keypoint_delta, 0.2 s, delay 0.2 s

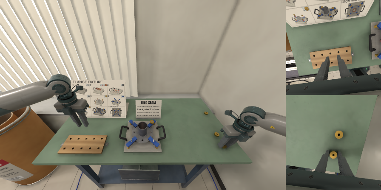R 487 581 290, 0 100 0, 100 0 2, 32. L -341 452 344, 0 100 0, 100 0 0, 29. Base. Head 0 35. Camera 748, 0 58 81, 100 0 0

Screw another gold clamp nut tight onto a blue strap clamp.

R500500500532501501468500499 L500500500 B500500500
